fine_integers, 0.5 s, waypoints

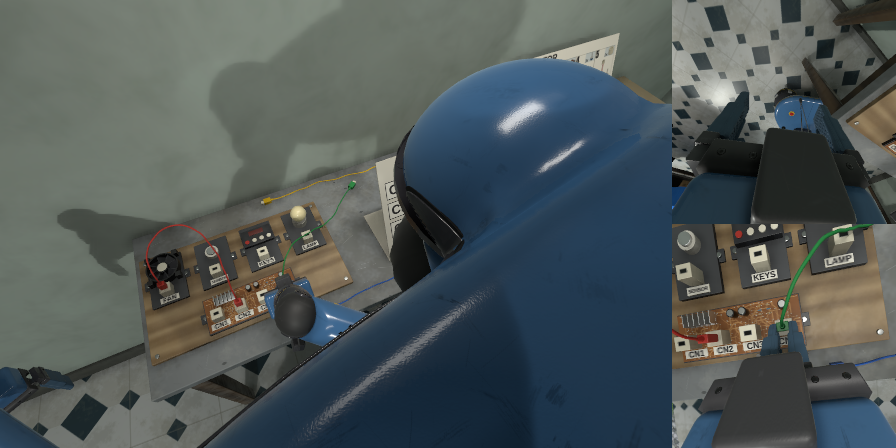R 355 -191 62, 53 -25 -81, -42 -91 0, 15. L 529 288 91, 0 0 -100, 0 -100 0, 94. Base. Head -49 58. Camera 74 -52 798, 35 -41 -84, -75 -66 0
35481,-19119,6241,28024,-6202,8963,1488,52948,28754,9076,31412,0,11,9400,0,0,0,-8538,10038

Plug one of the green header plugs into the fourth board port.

35449,-19049,6227,28116,-6197,8726,2988,53047,28720,9057,31416,0,-4,9400,-7,-3,0,-8531,10039
